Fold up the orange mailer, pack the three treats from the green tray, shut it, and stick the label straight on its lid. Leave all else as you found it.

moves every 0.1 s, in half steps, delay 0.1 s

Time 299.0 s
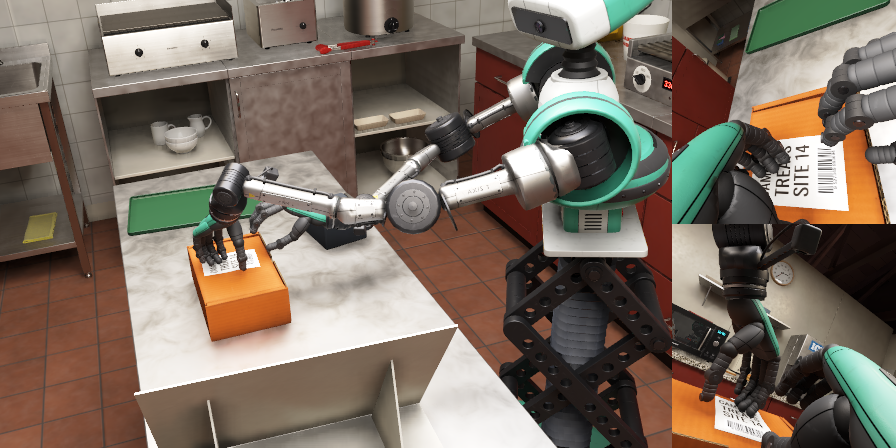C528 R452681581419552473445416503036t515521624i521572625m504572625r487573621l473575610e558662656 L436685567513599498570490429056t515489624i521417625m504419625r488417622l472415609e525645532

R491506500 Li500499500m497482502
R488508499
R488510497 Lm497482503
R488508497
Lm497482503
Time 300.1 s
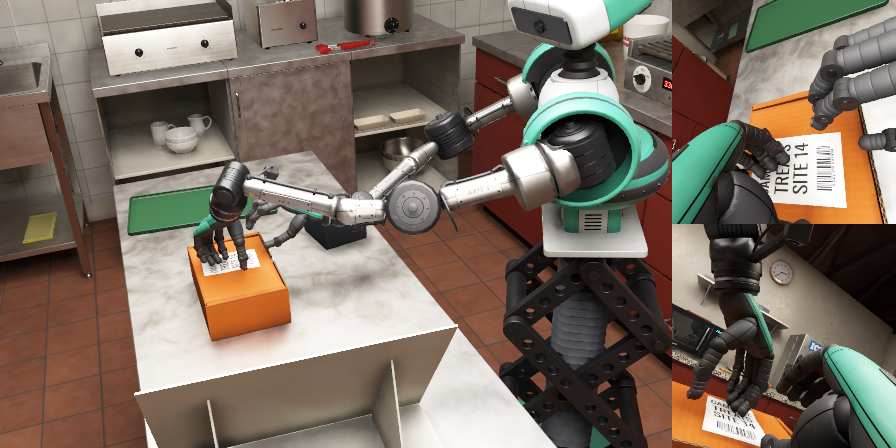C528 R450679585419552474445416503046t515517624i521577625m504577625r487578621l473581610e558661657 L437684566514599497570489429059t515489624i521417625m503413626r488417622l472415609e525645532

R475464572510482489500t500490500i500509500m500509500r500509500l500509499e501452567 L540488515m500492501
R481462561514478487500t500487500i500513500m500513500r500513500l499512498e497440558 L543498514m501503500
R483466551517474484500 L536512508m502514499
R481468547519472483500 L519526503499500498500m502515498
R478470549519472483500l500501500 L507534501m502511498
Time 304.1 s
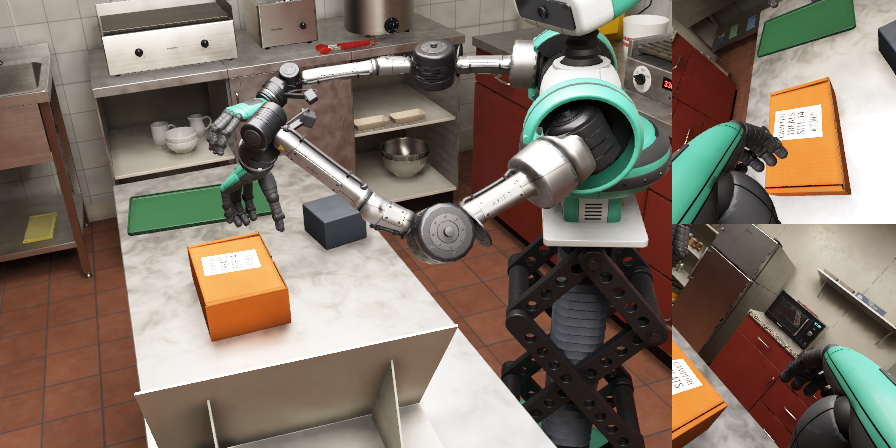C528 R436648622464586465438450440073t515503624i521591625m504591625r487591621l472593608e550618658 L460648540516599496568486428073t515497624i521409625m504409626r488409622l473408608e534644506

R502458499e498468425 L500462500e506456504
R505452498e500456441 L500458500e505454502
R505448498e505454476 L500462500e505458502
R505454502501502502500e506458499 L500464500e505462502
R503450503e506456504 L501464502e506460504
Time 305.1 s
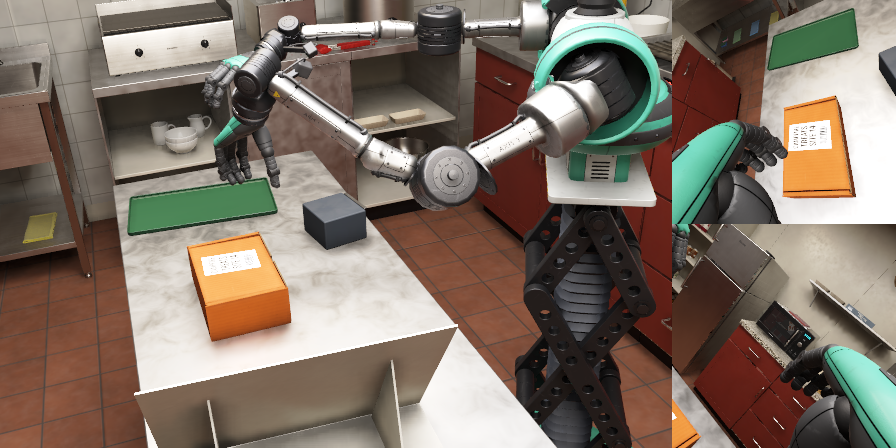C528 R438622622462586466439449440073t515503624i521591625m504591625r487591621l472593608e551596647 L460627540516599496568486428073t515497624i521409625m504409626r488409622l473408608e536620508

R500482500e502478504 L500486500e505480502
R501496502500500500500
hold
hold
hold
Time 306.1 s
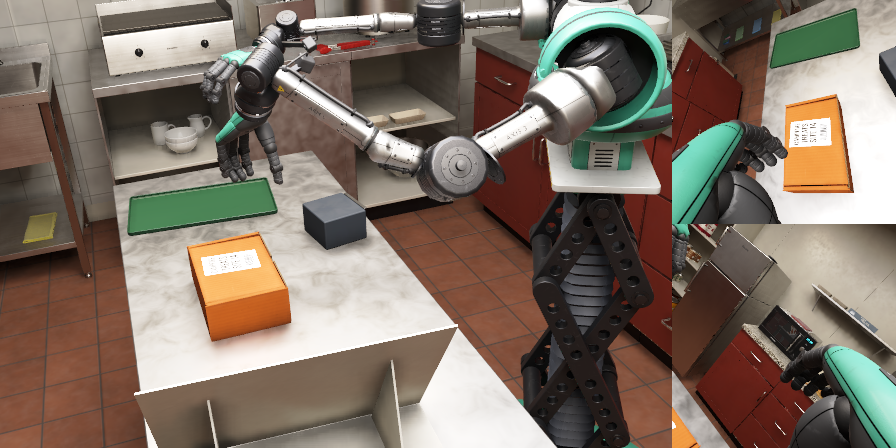C528 R438620617463586465441449438073t515503624i521591625m504591625r487591621l472593608e552591647 L463626536517598496570485431073t515497624i521409625m504409626r488409622l473408608e540616508

B471473545
L511490506 B473475541
B481482530
B491492514
hold
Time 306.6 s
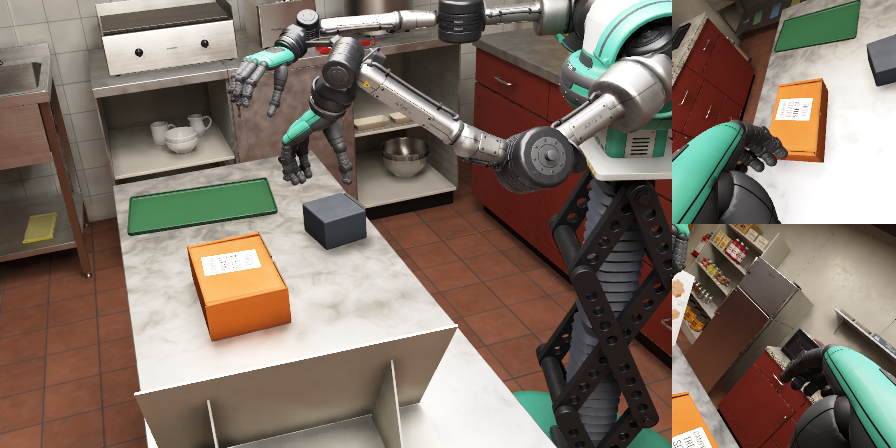C528 R455617604467585460451448430073t515503624i521591625m504591625r487591621l472593608e560591647 L490623527516599498580486441073t515497624i521409625m504409626r488409622l473408608e568616508

hold
hold
hold
hold
hold
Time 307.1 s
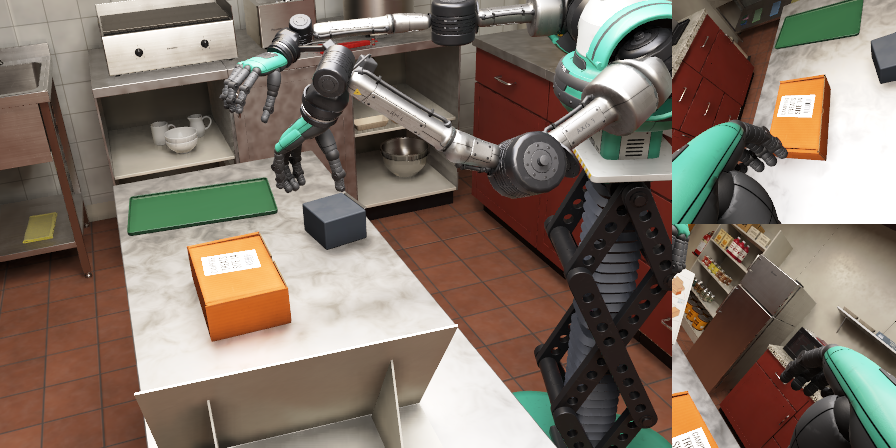C528 R451619602468586460450449430073t515503624i521591625m504591625r487591621l472593608e560591647 L487625525517599499579486441073t515497624i521409625m504409626r488409622l473408608e568616508

hold
hold
hold
hold
L502498479503486501500t500495500i500506500m500505500r500505500l500505501
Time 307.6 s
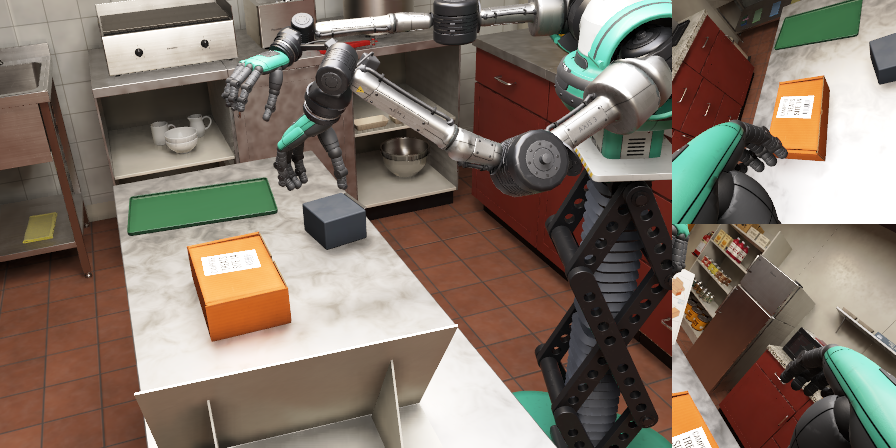C528 R452619603468586460450449430073t515503624i521591625m504591625r487591621l472593608e560591647 L487625526517599499579486441073t515497624i521409625m504409626r488409622l473408608e569616508

L504498459505470502500t500489500i500511500m500510500r500510500
L501500447506464504500t500495500i500503500m500501499r500506500l500505501
L500502445506462504500t501485499i500507500m500504499r500506500l499504499
L498502446508464503500t500498500i500503500m500504500l499498499
L498502446508464503500t500495500i500504500m500503500l499501498
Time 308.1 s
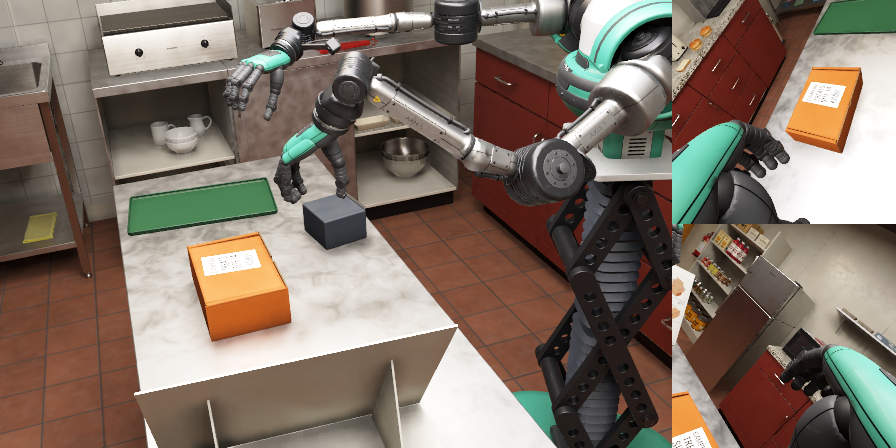C528 R452619603468586460450449430073t515503624i521591625m504591625r487591621l472593608e560591647 L487625515514599508593490464054t515485624i521418625m504415625r488418622l473417611e573618503

L499502448506464504500t501485498i500510499m500507500l500500499
L500502450505464502500t500502500i500499500m500501500
L500502450505464502500i500498500
L501502447508464503500
L501502447506464504500
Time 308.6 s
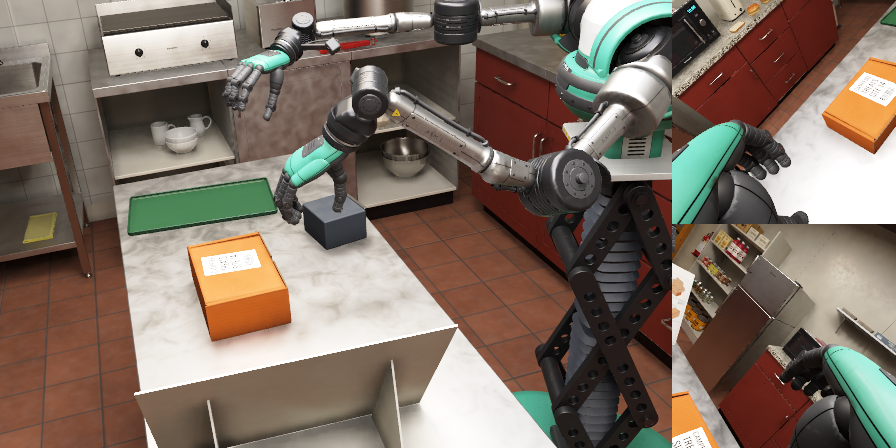C528 R452619603468586460450448430073t515503624i521591625m504591625r487591621l472593608e560591647 L486626501507598518600494496049t515484624i521421625m504420625r488419622l473417609e578621499

L500502450505464502500
L500500450505464502500
L500502450508464503500
L500502450506464504500
L502502449505462502500
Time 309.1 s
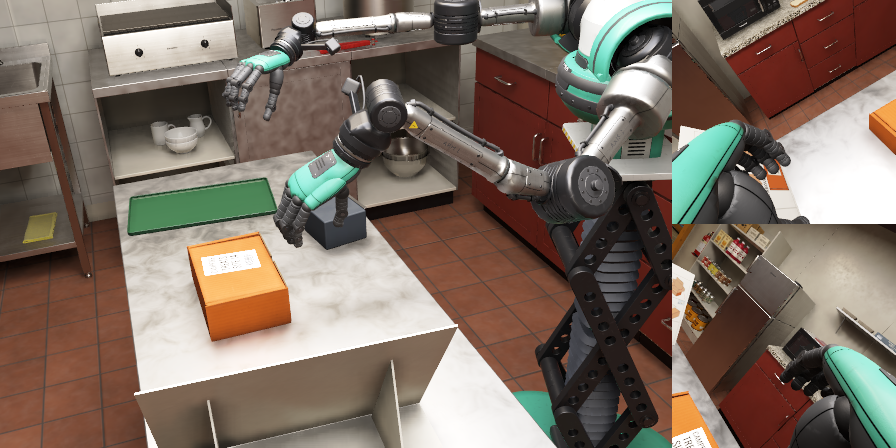C528 R452619603468586460450449430073t515503624i521591625m504591625r487591621l472593608e560591647 L486626488497597525596496528052t515487624i521420625m504419625r488419622l473417609e582622495

L502502449505462502500
L500502450506464504500
L500502450506464504500
L501504452507464501500
L501504452507464501500
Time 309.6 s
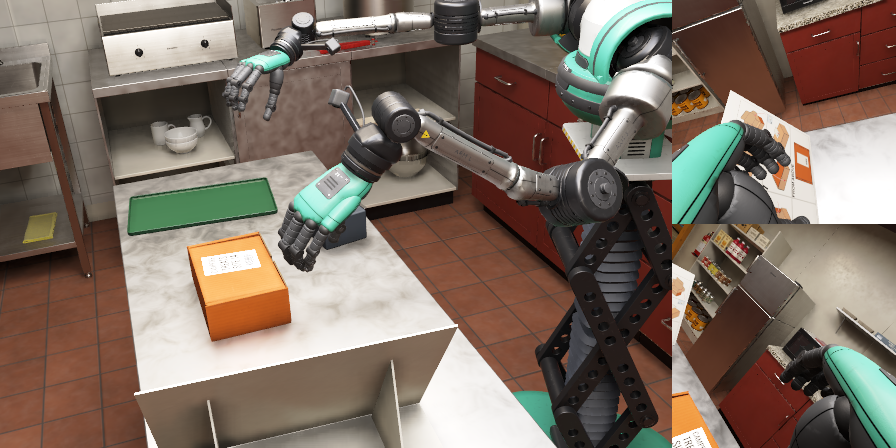C528 R452619603468586460450449430073t515503624i521591625m504591625r487591621l472593608e560591647 L485627474485595528581495559052t515487624i521420625m504419625r488419622l473417609e584623494

L501502452506464504500
L502502449506464504500
L501502452505464502500
L501502452505464502500
L499502452505464502500
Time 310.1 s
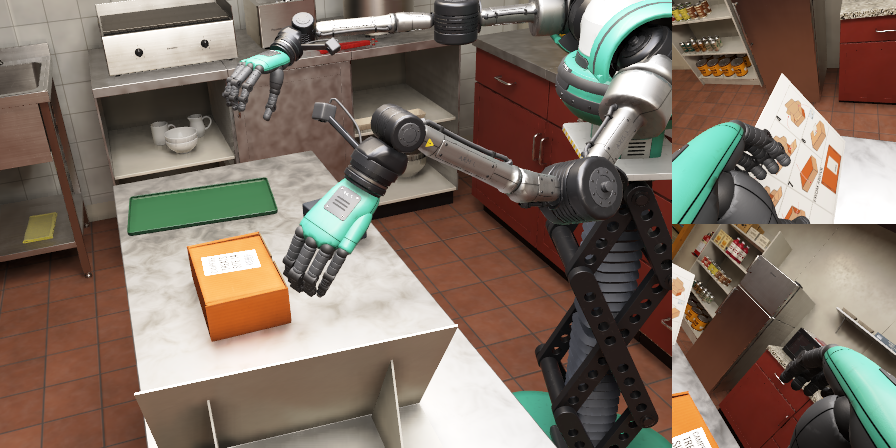C528 R452619603468586460450449430073t515503624i521591625m504591625r487591621l472593608e560591647 L485628461473592528558492581052t515487624i521420625m504419625r488419622l473417609e584621493

L501502452505464502500
L501502452506464504500
L501502452506464504500
L499502452505464502500
L500502454507464501500
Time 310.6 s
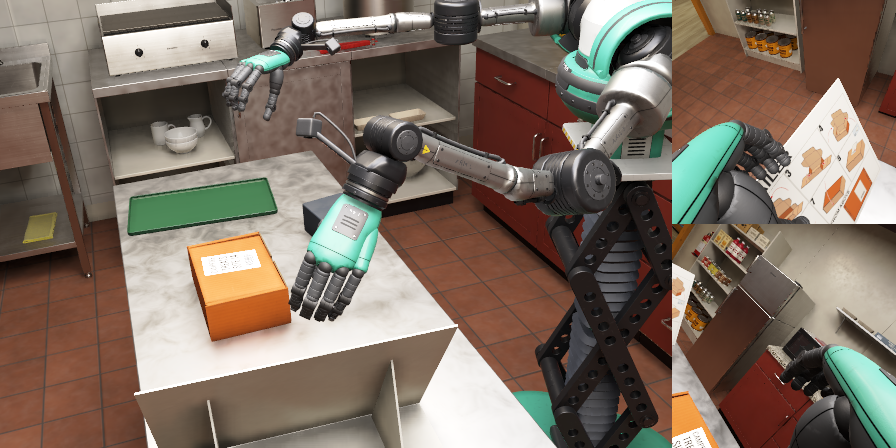C528 R452619603468586460450449430073t515503624i521591625m504591625r487591621l472593608e560591647 L485629448462590523528488595052t515487624i521420625m504419625r488419622l473417609e581618494

L500502454508464503500
L499502452506462504500
L499502452505462502500
L499500452505464502500
L499500457505466502500
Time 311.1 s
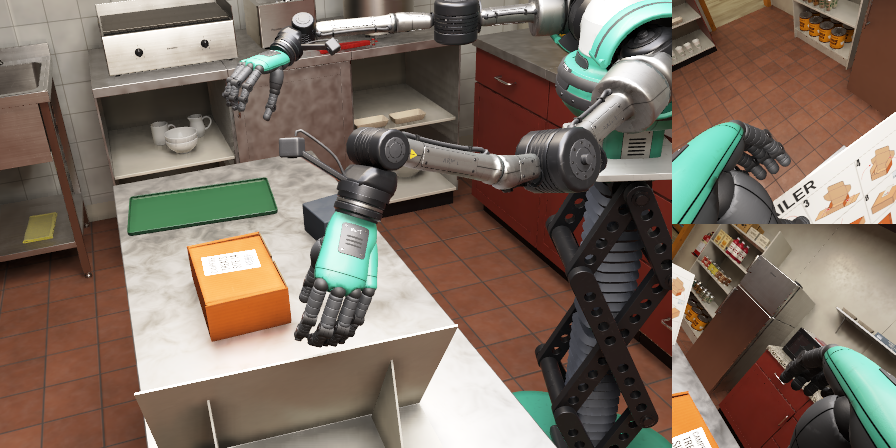C528 R452619603468586460450449430073t515503624i521591625m504591625r487591621l472593608e560591647 L484629435454587515495481598052t515487624i521420625m504419625r488419622l473417609e576610495

L500500474503478501500
hold
hold
hold
hold
hold
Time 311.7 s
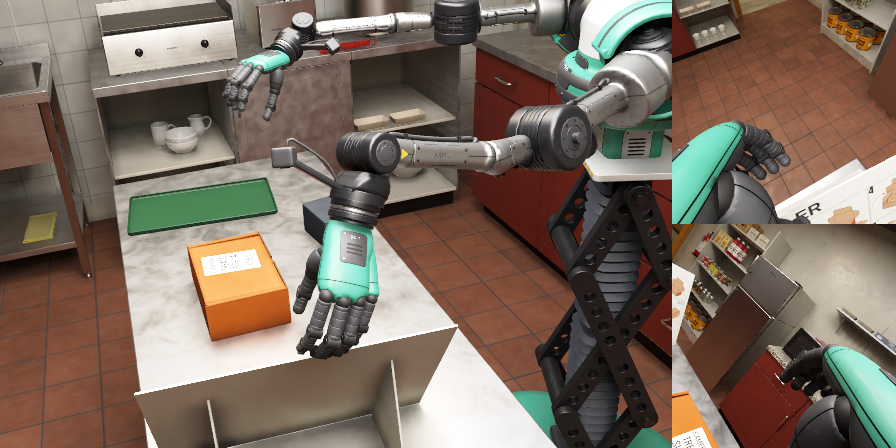C528 R452619603468586460450449430073t515503624i521591625m504591625r487591621l472593608e560591647 L484629430451587510483479596052t515487624i521420625m504419625r488419622l473417609e572601497

L501500502
hold
hold
hold
L499524507t500495500i500505500m500505500r500505500l500505500
L497548514t500492500i500508500m500508500r500508500l500508500
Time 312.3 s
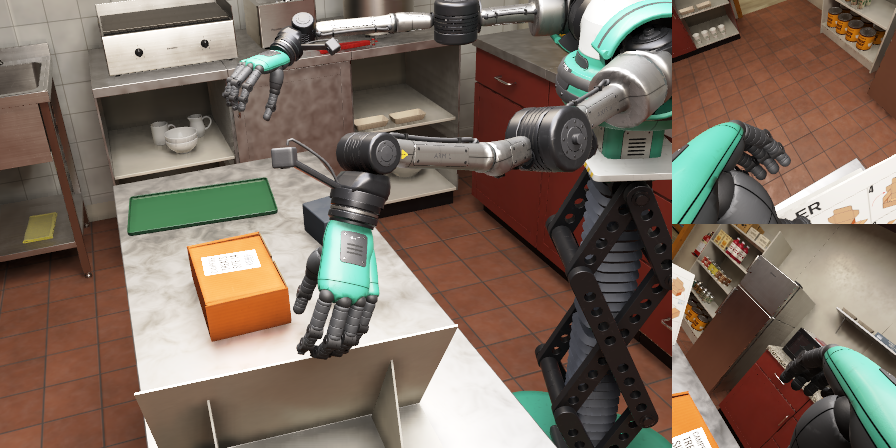C528 R452619603468586460450449430073t515503624i521591625m504591625r487591621l472593608e560591647 L484630430451587510483479596052t515487624i521420625m504419625r488419622l473417609e572602497

L495558518t500497500i500501500m500501500r500506500l500506500
L494552516t501487498i500506499m500503499r500505500l500505500
L496546515t500497500i500504500m500504500r500503500l500504500
L497538514t500497500i500504500m500505500r500503500l500503500
L497536514t499501501i500502501m500504501
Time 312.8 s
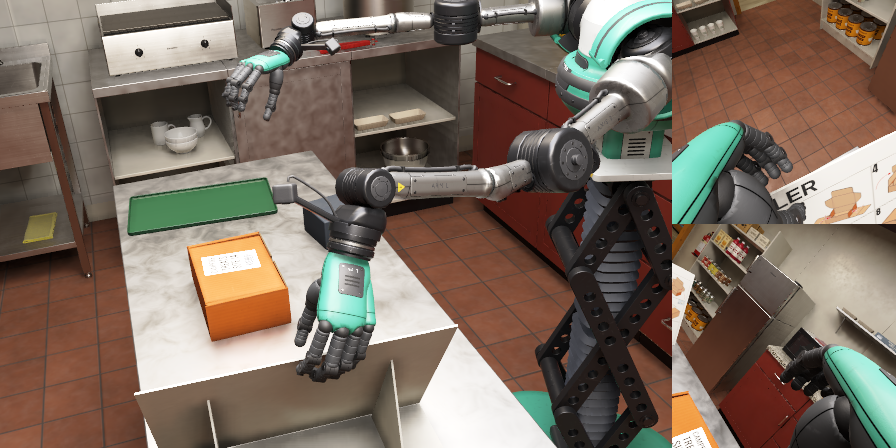C528 R452619603468586460450449430073t515503624i521591625m504591625r487591621l472593608e560591647 L482644434451587510483479596033t516476624i521429625m504427625r488428622l473427609e574611498

L496532515t500491498i500504499m500501499
L498520510t500499500i500501500m500501500
hold
hold
Lt500500501i500502500m500502500r500503500l500503500
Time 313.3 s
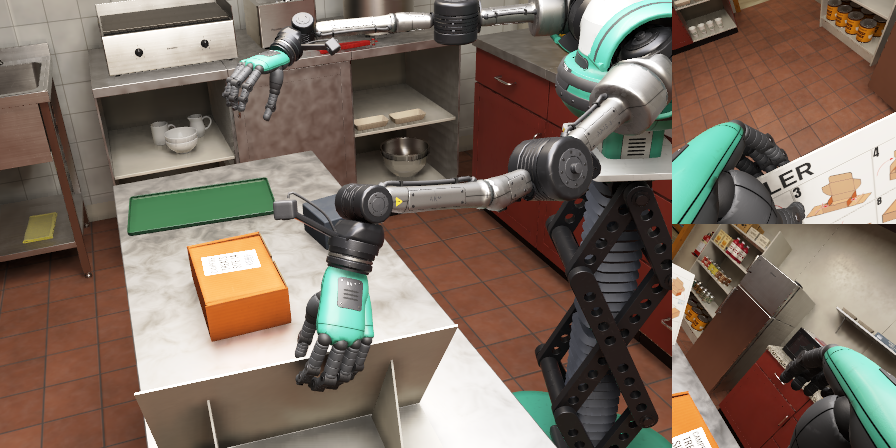C528 R452619603468586460450449430073t515503624i521591625m504591625r487591621l472593608e560591647 L482649436451587510483479596030t515475624i521430625m504430625r488429622l473427609e575615499

Lt500497500i500504500m500505500r500505500l500505500
Lt500496500i500504500r500505500l500505500
Lt500495500i500504500m500505500r500505500l500505500
Li500504500m500505500r500505500l500505500
Lt500496500i500504500m500505500r500505500l500505500
Lt500496500i500504500m500505500r500505500l500505500
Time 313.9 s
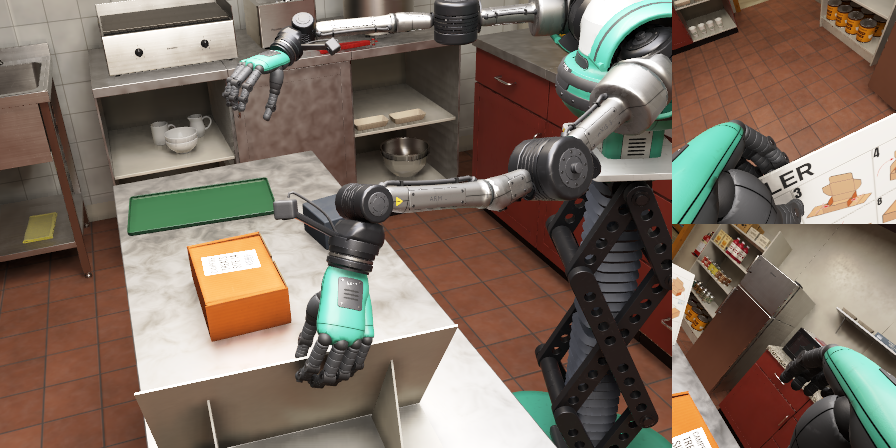C528 R452619603468586460450449430073t515503624i521591625m504591625r487591621l472593608e560591647 L482649436451587510483479596019t515470624i521436625m504436625r488436622l472435609e574614499

Lt499496500i500505500m500505500r500505500l500505500
Lt499496500i500505500m500505500r500505500l500505500
Lt500495500i500505500m500505500r500505500l500505500
Lt500495500i500505500m500505500r500505500l500505500
Lt500495500i500501500m500505500r500505500l500505500
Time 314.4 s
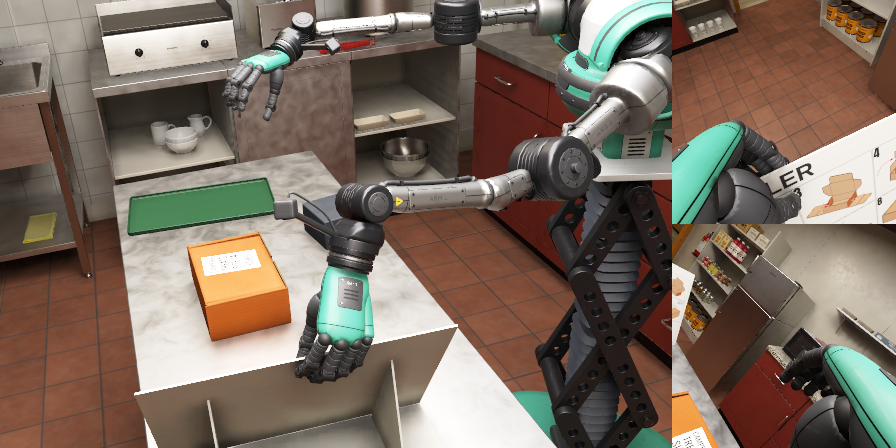C528 R452619603468586460450449430073t515503624i521591625m504591625r487591621l472593608e560591647 L482649436451587510483479596006t515464624i521442626m504444625r488444622l472442609e574614499

Lt500495500i500499500m500504500
Lt500495498i500504498m500501499r500504500l500504500
Lt502483493i499511496m501504497
Lt503473486i499517493m501507495
Lt504470485i499518493m501509496r501505497
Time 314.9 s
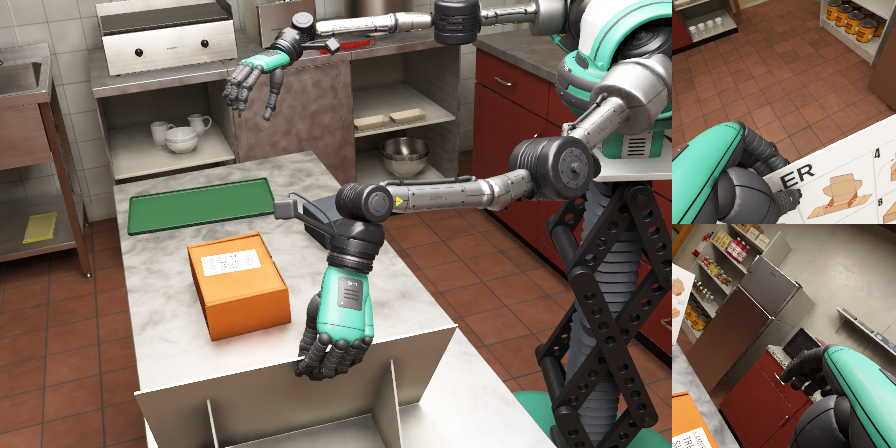C528 R452619603468586460450449430073t515503624i521591625m504591625r487591621l472593608e560591647 L482649436451587510483479596000t515460624i521444625m504447625r487450622l472449609e574614499

Lt503472486m500509496r501506497
Li498518492
Lr501504498
Lr501504498
hold
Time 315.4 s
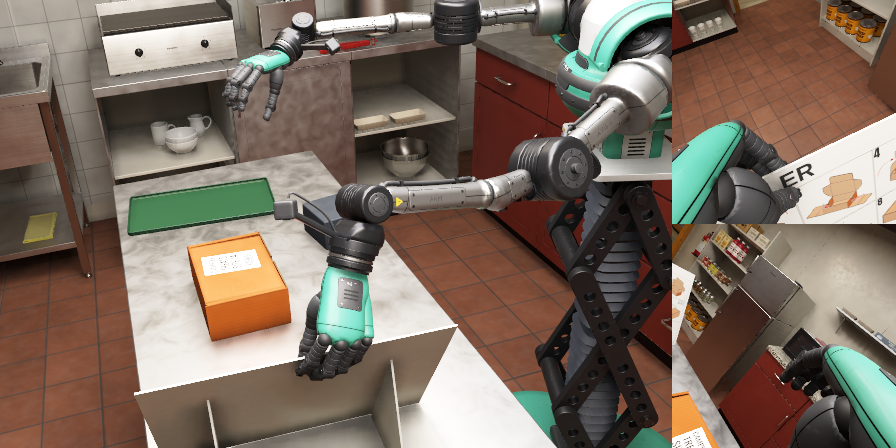C528 R452619603468586460450449430073t515503624i521591625m504591625r487591621l472593608e560591647 L482649436451587510483479596000t515458624i518446625m503448625r487451622l472449609e575615499

hold
hold
hold
hold
hold
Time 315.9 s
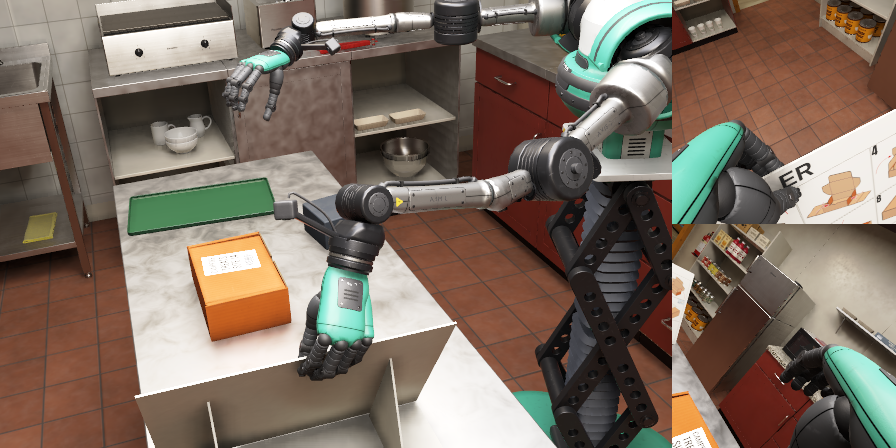C528 R452619603468586460450449430073t515503624i521591625m504591625r487591621l472593608e560591647 L482649436451587510483479596000t515458623i516446625m503448625r488451622l472449609e575615499

L497490514
L493482529t502473486i503518492
L490478537
L490478537
L490480537t499473486i498516493
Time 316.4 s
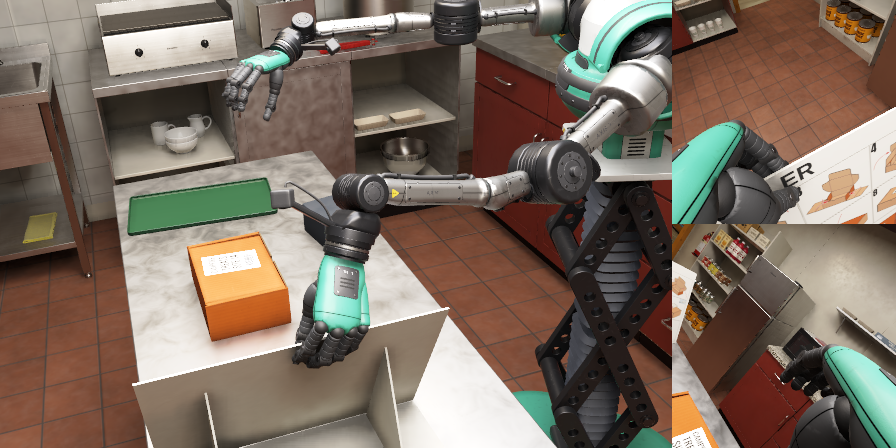C528 R452619603468586460450449430073t515503624i521591625m504591625r487591621l472593608e560591647 L480647441451587510483479596000t517458624i521446625m503449625r488451621l472449609e575616500

L491482534
L491482534
L491480534
L493474525i501518492r500502499
L497466514
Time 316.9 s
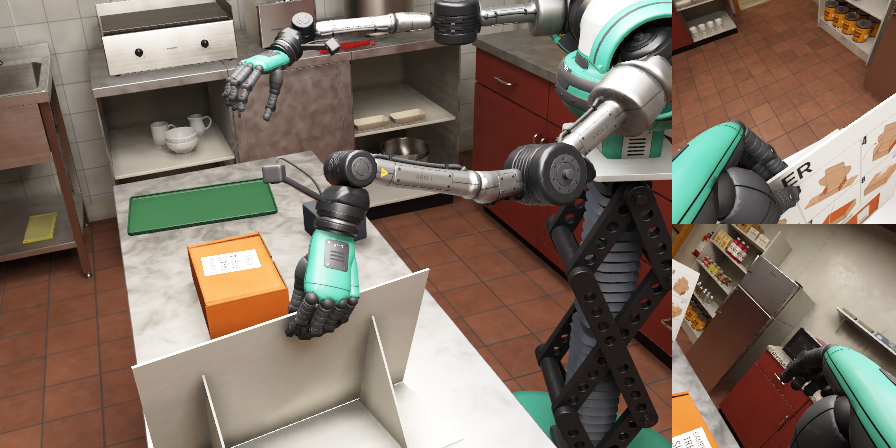C528 R452619603468586460450449430073t515503624i521591625m504591625r487591621l472593608e560591647 L478642450451587510483479596000t516458623i518445625m503449625r488453621l472449609e573618503

L499458507
L501460502t500473486i503519491
L502474499
hold
Lt497472486i498515494
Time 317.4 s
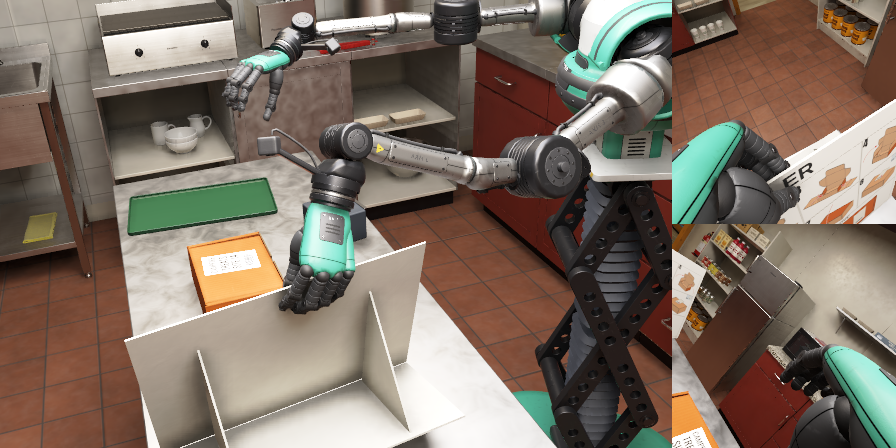C528 R452619603468586460450449430073t515503624i521591625m504591625r487591621l472593608e560591647 L477634452451587510483479596000t517459624i522446625m503449625r487452621l472449609e572615503

Li497512495r501504498
L505496502500502500500
L522494506500510500500i497514494m502508495e525522482
L539494509501520502500e544540470
L549492513501526502500e554546468
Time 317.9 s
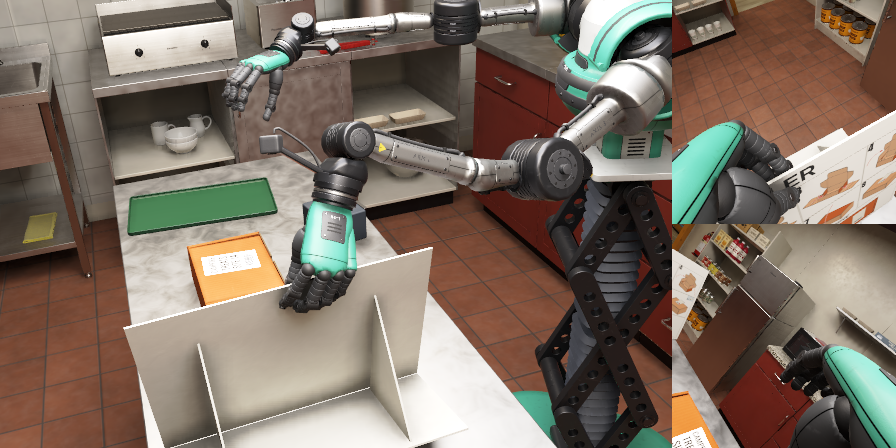C528 R452619603468586460450449430073t515503624i521591625m504591625r487591621l472593608e560591647 L478634453452587512486479597000t516459624i522446625m504449625r487452621l472449609e573617502

L553492516500530500500i498516493
L556490519502532499500
L555490522502532499500
L555490520502532499500t499473486i501518492
L555492520502532499500
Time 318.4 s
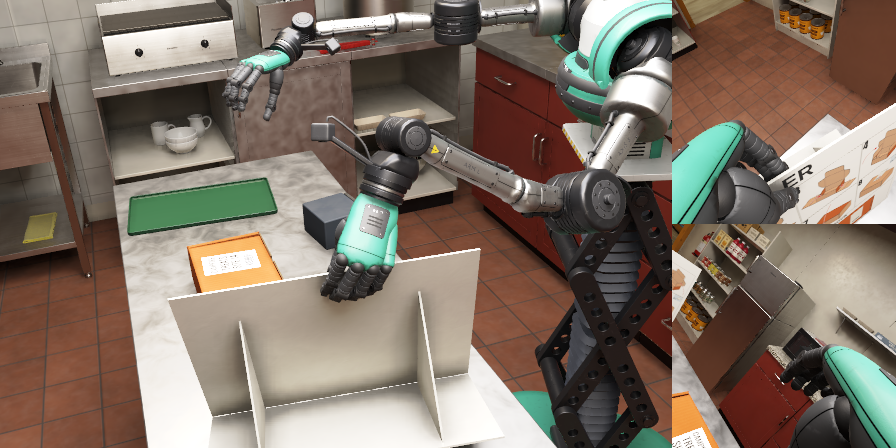C528 R452619603468586460450449430073t515503624i521591625m504591625r487591621l472593608e560591646 L492633458456587524512479597000t515459624i518446625m505448625r487452621l472449609e588628494

L555492520502532499500
L554492522500534500500
L551490526501534502500i503519491r500501500
L546492530502532499500
L543492534502532499500
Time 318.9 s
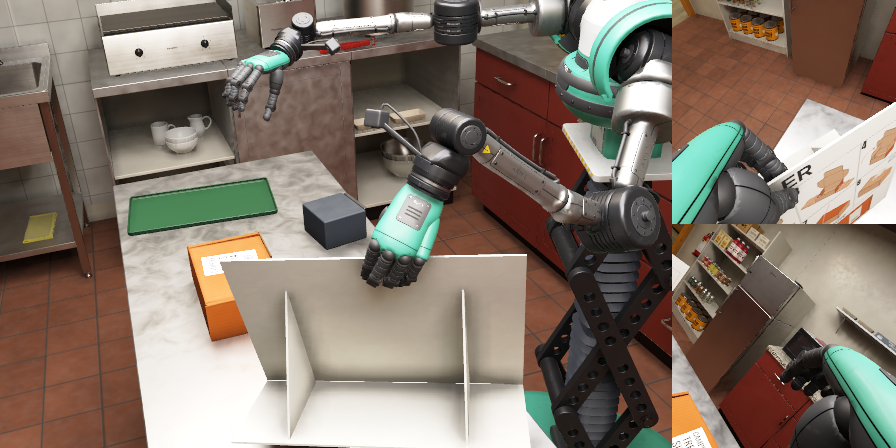C528 R452619603468586460450449430073t515503624i521591625m504591625r487591621l472593608e560591646 L506631464465587535540480589000t514459624i517446625m505449624r487452621l472449609e600634491

L543494534502532499500i501517492r501503499
L543492534502532499500
L541492534502532499500
L539494540500534500500
L535496546500532500500e524508500
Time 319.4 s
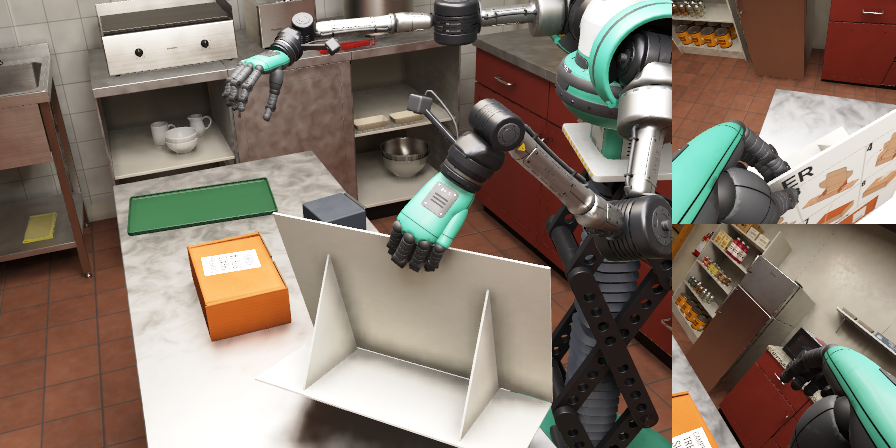C528 R452619603468586460450449430073t515503624i521591625m504591625r487591621l472593608e560591646 L518630474477587544564479574000t515459624i520446625m505448625r488452622l472449609e607638492

L530494554500532500500e531498491
L525494561502532499500e529494487
L523498567502532499500e530492485
L520498570502532499500e523494488
L511498576500528500500e509500496
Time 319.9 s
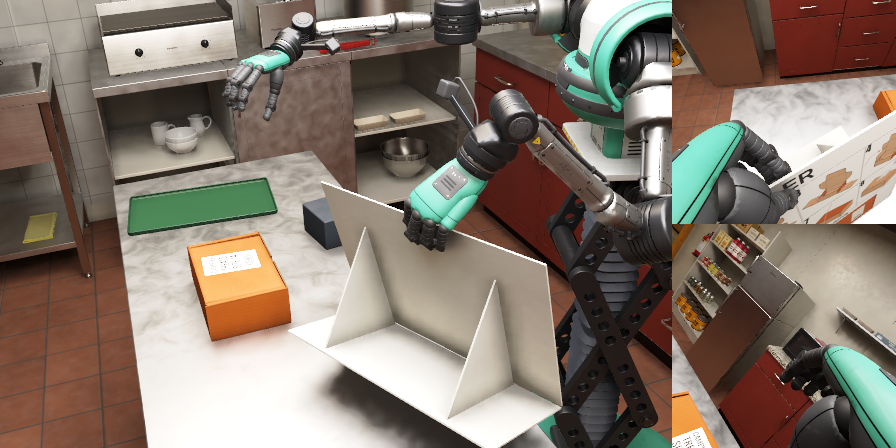C528 R452619603468586460450449430073t515503624i521591625m504591625r487591621l472593608e560591647 L526629489491587549583480552000t514459624i520446625m505448625r488452622l472449609e614639490

L501502582500524500500e504496494
L495504587502522499500e503488488
L492502591502520499500e494488492
L487502591503518501500
L487502589501514502500
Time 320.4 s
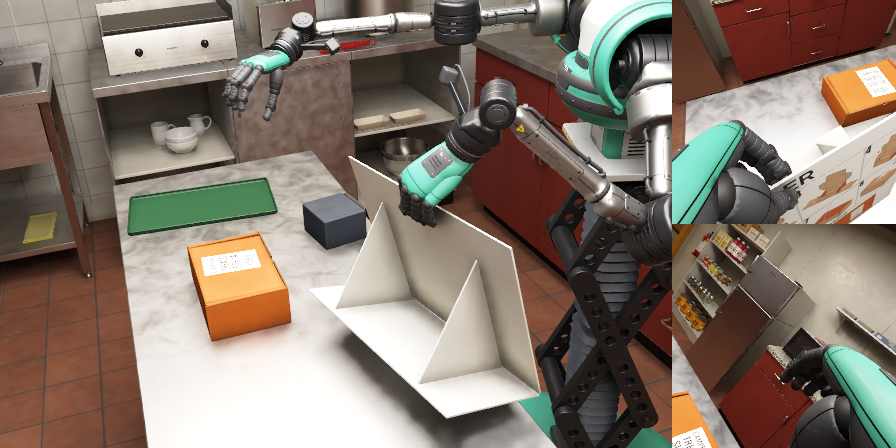C528 R452619603468586460450449430073t515503624i521591625m504591625r487591621l472593608e560591647 L527631511503587549592479532000t514459624i520446625m505448625r487451622l472449609e615637488

L483504586500510500500
L480504583500508500500
L476504580501506502500t502472486i500516493m499508496
L475504578501504502500
L479504572502504499500
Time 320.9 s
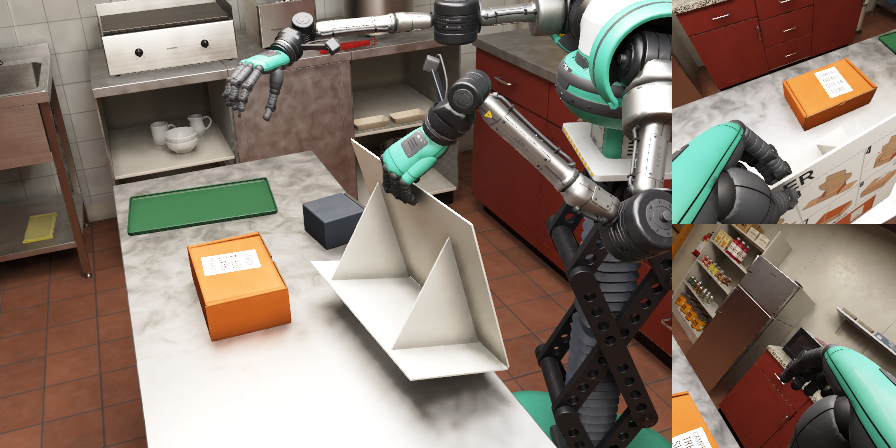C528 R452619603468586460450449430073t515503624i521591625m504591625r487591621l472593608e560591647 L523632534507587549595479523000t514459624i520446625m505448625r487451622l472449609e607636490

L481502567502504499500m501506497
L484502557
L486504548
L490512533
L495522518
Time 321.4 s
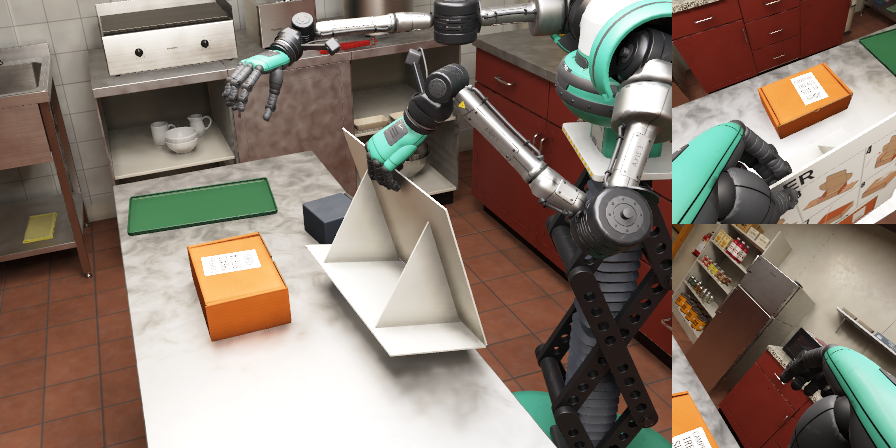C528 R452619603468586460450449430073t515503624i521591625m504591625r487591621l472593608e560591647 L518634550509587549596479520000t514459624i520446625m504448625r487451622l472449609e597637495

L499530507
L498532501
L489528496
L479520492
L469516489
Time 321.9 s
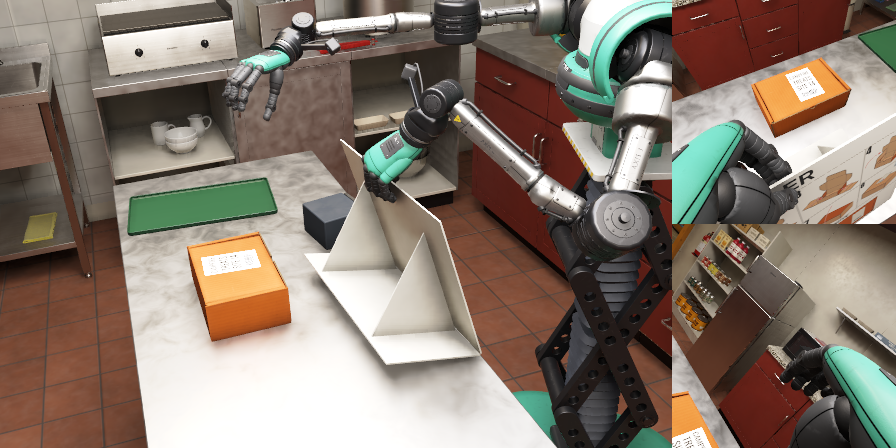C528 R452619603468586460450449430073t515503624i521591625m504591625r487591621l472593608e560591647 L516642552509587549596479520000t514459624i520446625m504448625r487451622l472449609e599639497

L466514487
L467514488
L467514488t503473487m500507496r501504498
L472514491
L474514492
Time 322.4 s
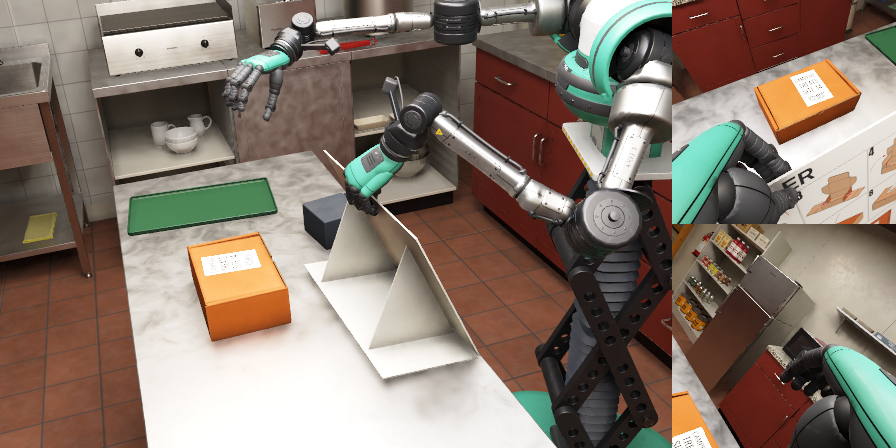C528 R452619603468586460450449430073t515503624i521591625m504591625r487591621l472593608e560591647 L507646549509587549596479520000t514459623i520445625m504448625r488451622l472449609e596639499

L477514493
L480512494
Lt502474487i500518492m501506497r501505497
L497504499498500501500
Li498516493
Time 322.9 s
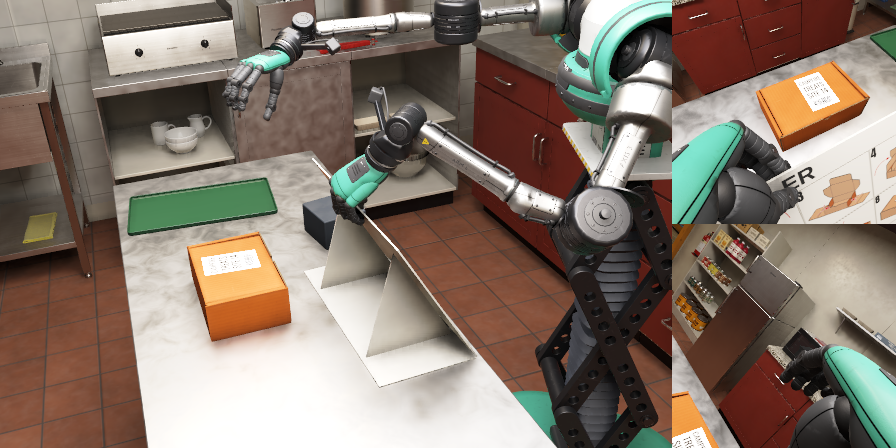C528 R452619603468586460450448430073t515503624i521591625m504591625r487591621l472593608e560591647 L501649547509586549596479520000t516459623i522445626m504449624r488452621l472449609e593638500

Lt496473487i493509496m500504498r500502499
Rt500498500i500502500m500502500r500502500l500502499 Lt497479491i494507497m500503499r500501499
Rt500492500i500508500m500508500r500508500l500506497 Lt499494498i500503499m500502499r500501499
Rt500487499i500513499m500513500r500509500l500508497 L499502498t502502500i504501499m501501499r501501499l500499500
Rt501487499i500512499m500513500r500510500l500507497 Lt502503500m501500499r501500499l500498500
